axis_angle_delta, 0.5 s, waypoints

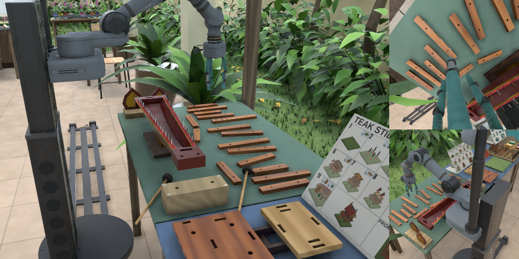R 654 56 185, 3 0 -100, 1 -100 0, 69. Base. Camera 77 -1440 614, 28 88 -38, 95 -31 0

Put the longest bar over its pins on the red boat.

position: 7.6 -1.6 -11.5; rotation: -0.02 -1.00 0.08 3.4; gripper: 5.6
base: 0.0 0.0 0.0
